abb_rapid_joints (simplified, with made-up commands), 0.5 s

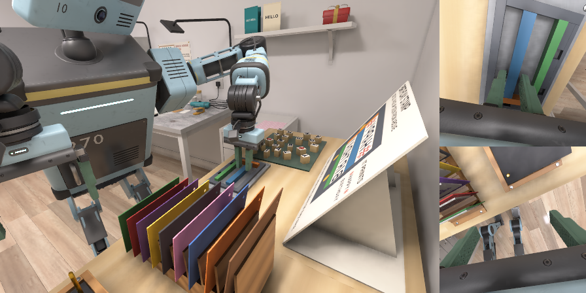R joints 133 43 -84 123 105 -97 82, 406 -158 161, -1 0 -100, 0 -100 0, 110. L joints -25 118 46 130 94 -71 -17, 392 298 39, -2 1 -100, -98 -21 2, 22. Torso joints 341. Base. Camera 785 -124 366, -70 59 -41, 67 74 -7
T_ROB_R: MoveAbsJ [133.0,42.6,-84.4,123.1,104.7,-96.6,81.8], v10, fine, tool0;
T_ROB_R: g_MoveTo 110.0;
T_ROB_L: MoveAbsJ [-25.3,117.8,46.2,130.1,93.8,-71.2,-16.5], v10, fine, tool0;
T_ROB_L: g_MoveTo 21.8;
Set_torso [340.8];
Set_base [0.0,0.0,0.0];

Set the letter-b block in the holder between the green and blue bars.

T_ROB_L: MoveAbsJ [-17.0,105.4,44.9,125.1,96.7,-81.0,-0.2], v200, fine, tool0;
T_ROB_L: g_MoveTo 34.8;
